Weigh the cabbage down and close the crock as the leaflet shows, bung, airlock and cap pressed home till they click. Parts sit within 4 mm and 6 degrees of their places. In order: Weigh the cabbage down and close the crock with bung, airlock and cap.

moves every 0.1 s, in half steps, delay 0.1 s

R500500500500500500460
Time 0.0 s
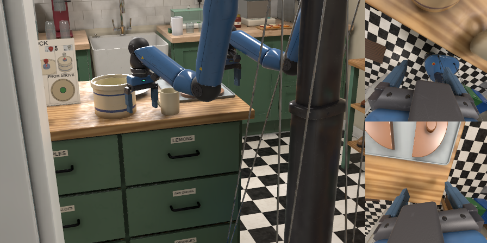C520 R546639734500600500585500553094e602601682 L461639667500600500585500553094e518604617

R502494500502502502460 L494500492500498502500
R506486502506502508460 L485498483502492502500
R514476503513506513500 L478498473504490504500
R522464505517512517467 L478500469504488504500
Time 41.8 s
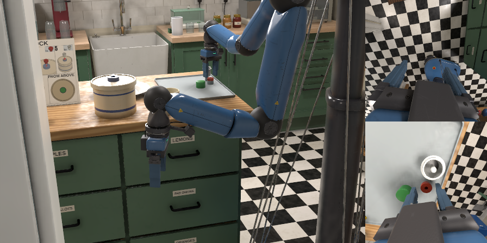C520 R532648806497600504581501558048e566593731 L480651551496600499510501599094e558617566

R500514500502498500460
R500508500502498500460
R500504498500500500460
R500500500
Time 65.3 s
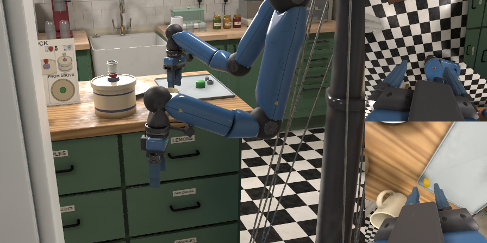C520 R490639743497600501556501583040e554605700 L480651551496600499510501599094e558617566

hold
R500516500
R500532500
R502536500502500500500
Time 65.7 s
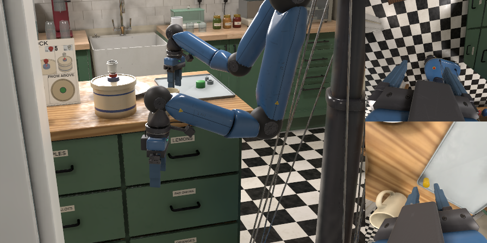C520 R490642743497600501556500583040e555606699 L480651551496600499510501599094e558617566

R502534498
R500526498
R500516500500500500460
R500508500
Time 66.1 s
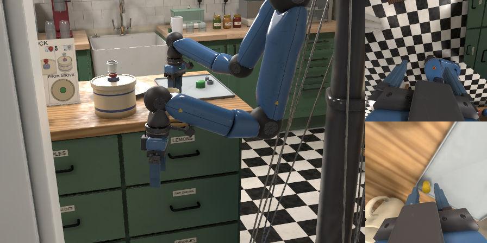C520 R490649743497600502556500583040e556607698 L480651551496600499510501599094e558617566

R500504500
hold
hold
hold
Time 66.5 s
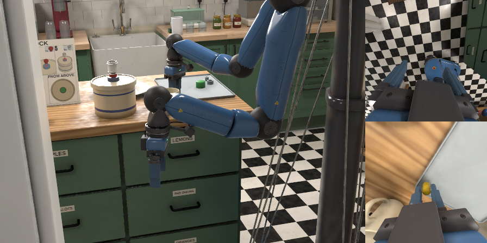C520 R490649743497600502556500583020e556607698 L480651551496600499510501599094e558617566

hold
hold
R502486500502500502500
R502472500504500506500
R502454498507500512500
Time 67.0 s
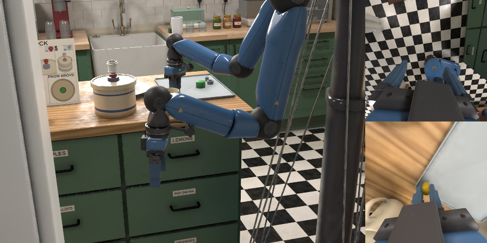C520 R490647743496600503556499583020e557607697 L480651551496600499510501599094e558617566

R504438496511500517500
R502420494515500523500
R493408490518498527500
R481406485517492523500
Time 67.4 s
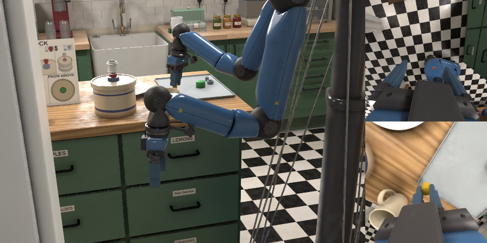C520 R490629742478596515555500583020e562610694 L480651551496600499510501599094e558617566

R467410478513488519500
R448420471511486515500
R438430468509486513500
R432434464505488512500
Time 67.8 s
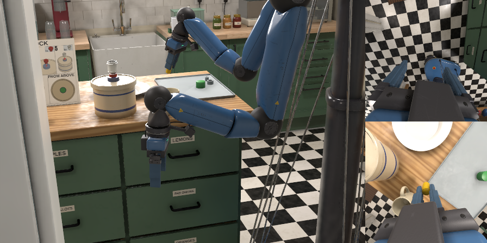C520 R480612735464591520547499588020e556608694 L480651551496600499510501599094e558617566

R430434462503488510500
R428438462502486506500
R426442463500486504500
R421448461500486502500
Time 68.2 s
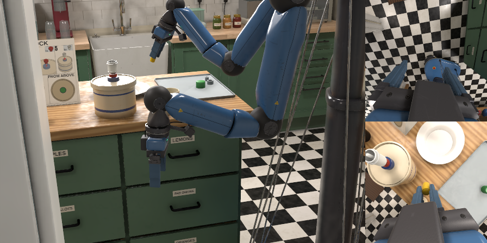C520 R466599728459589518539499592020e542600694 L480651551496600499510501599094e558617566

R417454459500486500500
R413462457498486496500
R413470457496488492500
R422476463495490482500
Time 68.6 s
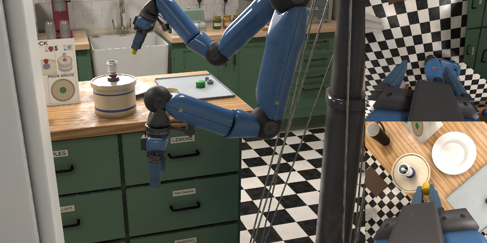C520 R445590718460591512529500596020e527587693 L480651551496600499510501599094e558617566

R432482468492490474500
R446488477490492469500
R459494485492496468500
R471498490492498472500
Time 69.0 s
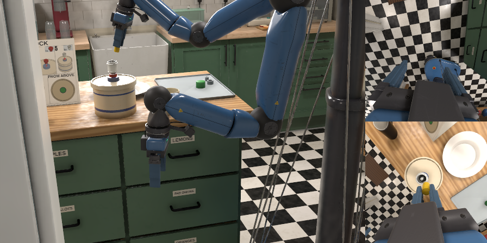C520 R432587712481598505523500597020e512566693 L480651551496600499510501599094e558617566

R480504493493498476500
R490508497495498482500
R496510498497500490500
R500510500500500494500
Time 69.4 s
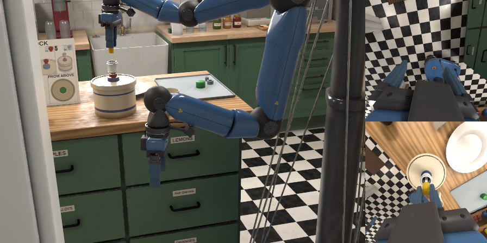C520 R429589711495600501522500598020e507553693 L480651551496600499510501599094e558617566

R500508502
hold
hold
hold
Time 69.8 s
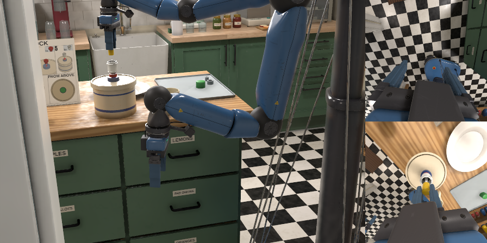C520 R429590711496600501522500598020e507552693 L480651551496600499510501599094e558617566

R502518500
R502534500
R502542500
R500540500
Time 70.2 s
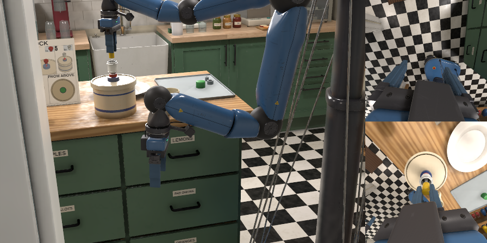C520 R429596711496600501522500598020e507555693 L480651551496600499510501599094e558617566

R502532500
R500520500500500500512
R500510500
hold
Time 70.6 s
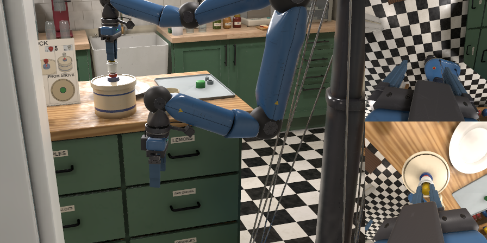C520 R429601711497600501522500598020e508556693 L480651551496600499510501599094e558617566

R500502500
hold
hold
hold
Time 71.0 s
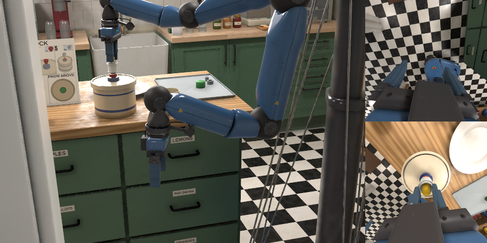C520 R429602711497600501522500598032e508556693 L480651551496600499510501599094e558617566

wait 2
R502480500500500502500
R502462502500502504500
R508454507501504510500
R521456517503506516530
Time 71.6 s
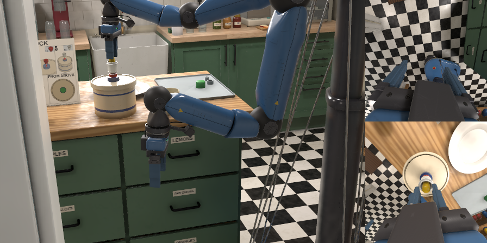C520 R430595712493600502523500597032e509559693 L480651551496600499510501599094e558617566

R536478530505510522500
R549502543508512526500
R561520554507514524500
R570528562505516520500
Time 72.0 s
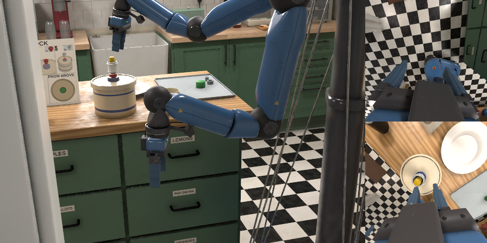C520 R440594720475597508532501595058e520578696 L480651551496600499510501599094e558617566

R574532566505518514500
R574532566502518508500
R574532566502518502500
R574530566502518500500
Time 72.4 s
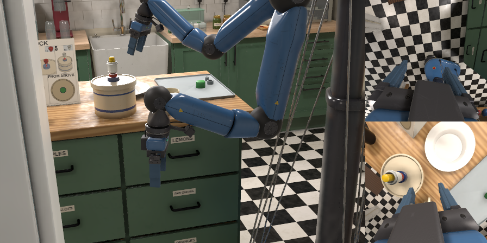C520 R454600733469594513543502590062e533591700 L480651551496600499510501599094e558617566

R574530566500518500500
R574530568500518498500
R576528567500518498500
R576526565500518498500
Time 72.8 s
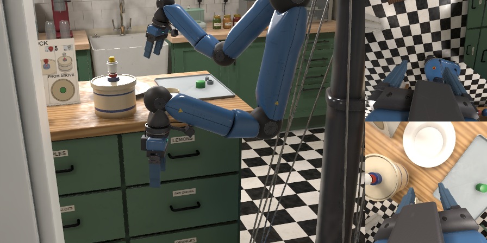C520 R470606748471594517555501584062e544598705 L480651551496600499510501599094e558617566

R574528566500518496500
R574528566498518494500
R574528566498518494500
R574528566498518494500
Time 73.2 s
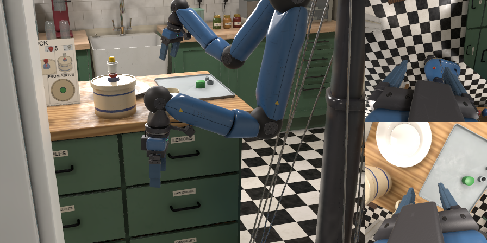C520 R487612763477595520566501575062e552601709 L480651551496600499510501599094e558617566

R574528566496518494500
R574528566494518494500
R574528566494518492500
R574530566491518491500
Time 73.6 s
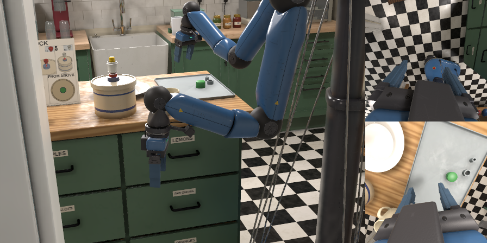C520 R503619778483597518575500566062e559601715 L480651551496600499510501599094e558617566

R568542560487518491500
R559554554485516489500
R547566539483514487500
R528568524481512487500
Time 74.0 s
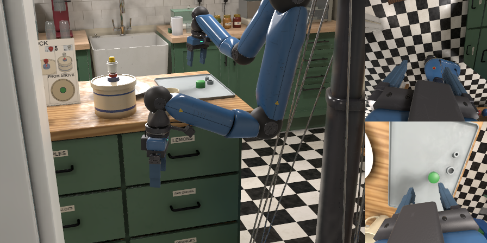C520 R518631792495600508584500555062e562597722 L480651551496600499510501599094e558617566

R513556509485508491500
R504536502492502495500
R502518500
R500504500
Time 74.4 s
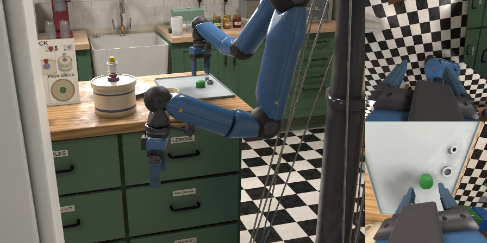C520 R520641793500600500585500552062e561595726 L480651551496600499510501599094e558617566

R500498500500500500500
hold
R500500500
hold
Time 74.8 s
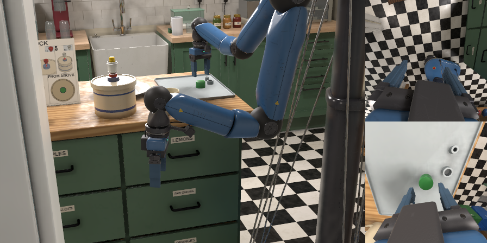C520 R520641793500600500585500552062e561595726 L480651551496600499510501599094e558617566

hold
R500512500
R498526500
R498532500
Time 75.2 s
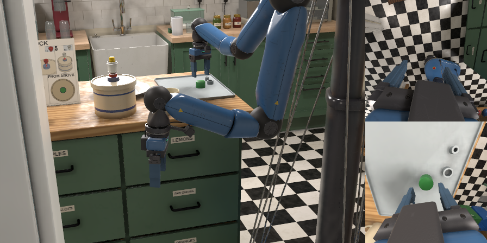C520 R519644793500600500585500552062e561595725 L480651551496600499510501599094e558617566

R500528502
R500522500
R500514500500500500460
R500508500500500500460
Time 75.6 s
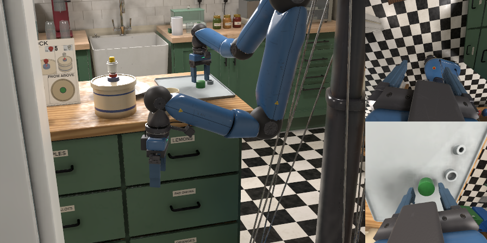C520 R519649793500600500585500552062e561595725 L480651551496600499510501599094e558617566

R500502500502500500460
R500500500502500500460
R500500500500500500490
R500500500500500500490
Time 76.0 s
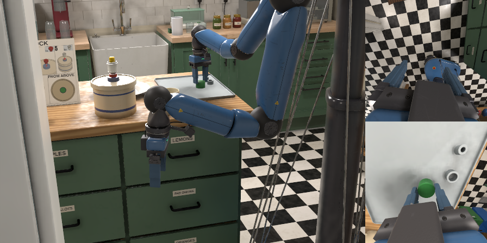C520 R519649793500600500585500552044e561595725 L480651551496600499510501599094e558617566

R500500500500500500490
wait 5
R502488500
R502470500502500502500
R500448498506500506500
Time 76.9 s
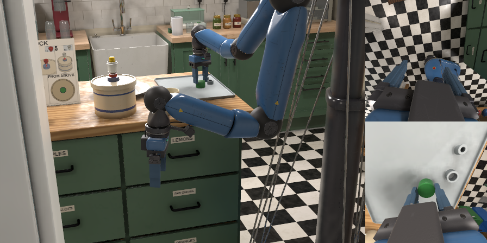C520 R519647793500600500585500552044e561596725 L480651551496600499510501599094e558617566

R500428494512500507500
R497412488521498511500
R487404479525492514500
R470412464523486515500
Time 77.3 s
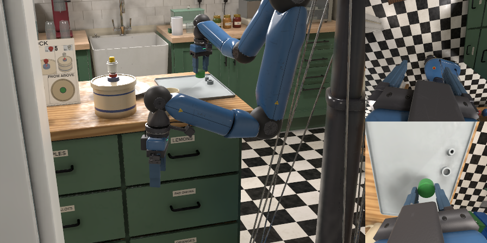C520 R518628791491598515584500554044e563600719 L480651551496600499510501599094e558617566

R453426451521484513500
R438444442517482511500
R428458434511480509500
R424464433509480509500
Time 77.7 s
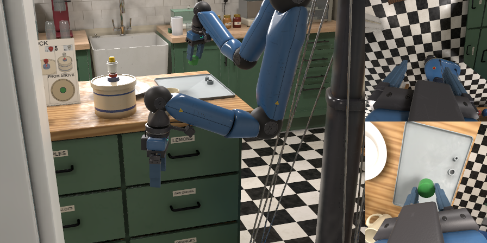C520 R508616780481595525577499563044e560603712 L480651551496600499510501599094e558617566

R426466432507482510500
R428466432506482508500
R428464432504480508500
R426464432504480508500
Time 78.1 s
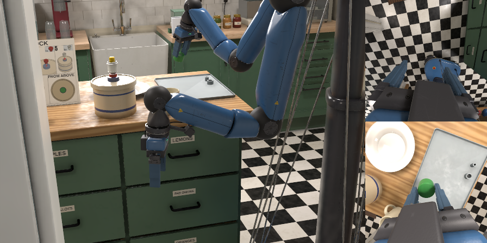C520 R491608765471592527567499574044e554603706 L480651551496600499510501599094e558617566

R426464432502480506500
R426464434502480504500
R426464434500480504500
R426464434500482504500
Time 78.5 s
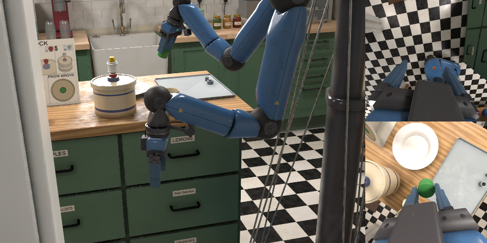C520 R473599748463590523554500584044e546599703 L480651551496600499510501599094e558617566

R426464434500482502500
R426464434500480500500
R426466432500480500500
R424470433500482500500
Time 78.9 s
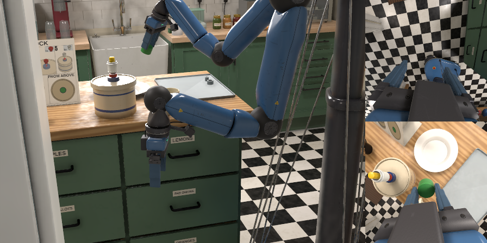C520 R457592733460590518541500591044e534593699 L480651551496600499510501599094e558617566

R422472433498482496500
R422472435495482490500
R424474439495482484500
R435480448493484476500
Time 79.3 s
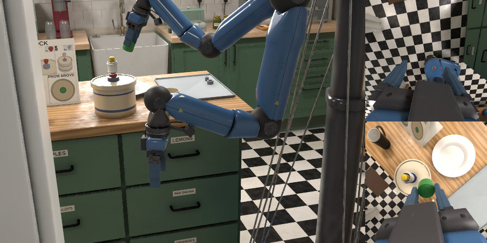C520 R439586719465593511529500596044e521580695 L480651551496600499510501599094e558617566

R445486459492488470500
R460492472492494468500
R473498484492498468500
R486504493493498476500
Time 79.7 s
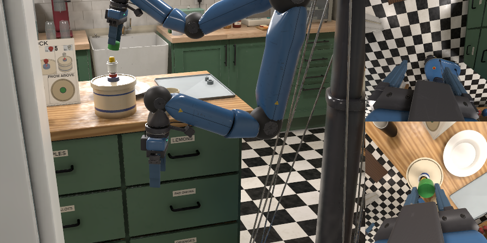C520 R430584711488599503523500597044e509558693 L480651551496600499510501599094e558617566

R494506496495498484500
R500508500497500490500
R500506500500500494500
R500504502500500496500
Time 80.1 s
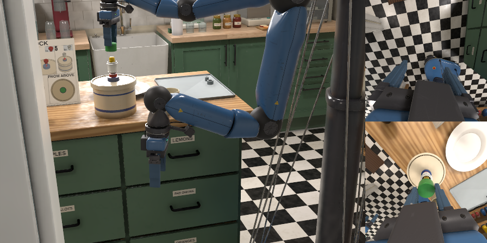C520 R429586711497600501522500598044e506549693 L480651551496600499510501599094e558617566

R500502500498500496500
R500504500
R500502502500500498500
R500502502
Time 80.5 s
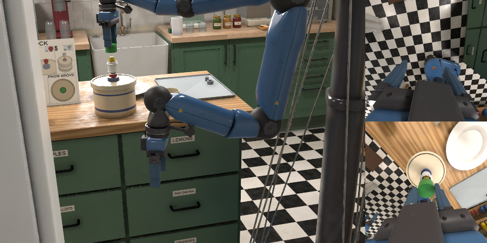C520 R429587711499600500522500598044e505546694 L480651551496600499510501599094e558617566

hold
hold
hold
R502516500
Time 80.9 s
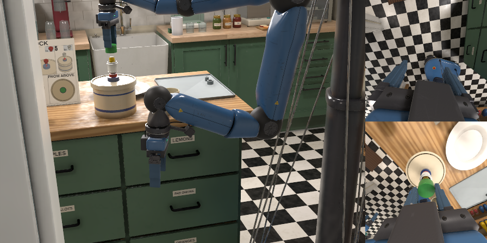C520 R429587711500600500522500598044e505545694 L480651551496600499510501599094e558617566

R502534500
R500540500
R500536500
R500528500
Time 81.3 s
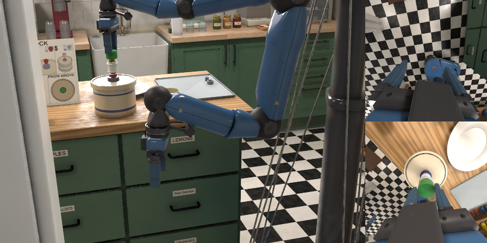C520 R429596711500600500522500598044e506549694 L480651551496600499510501599094e558617566

R500518500
hold
R502502500
R500500500
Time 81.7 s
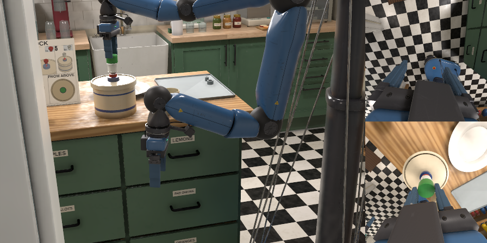C520 R429597711500600500522500598044e506550694 L480651551496600499510501599094e558617566

hold
R500500500
R500502500
R500508500
R500516500
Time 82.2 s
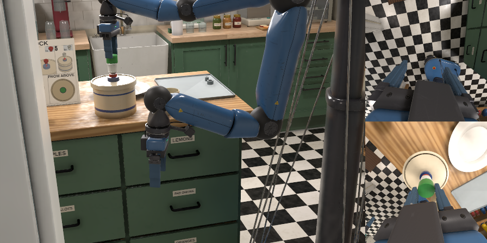C520 R429597711500600500522500598044e506550694 L480651551496600499510501599094e558616566

R500520500
R500522500
hold
hold
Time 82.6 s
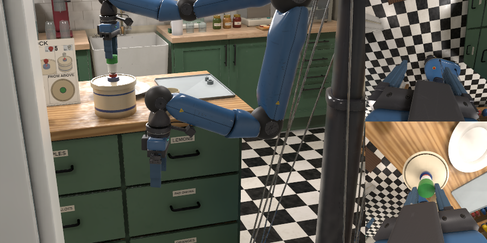C520 R429598711499600501522500598044e506550693 L481651551496600499510501599094e558616566

R500512500
R500502500
R500496500
R502492500
R502492500
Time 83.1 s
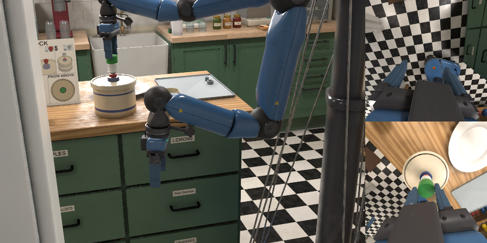C520 R429598711500600500522500598044e506551693 L480652551496600499510501599094e558617566

hold
hold
R502494500
R500498500500500500512
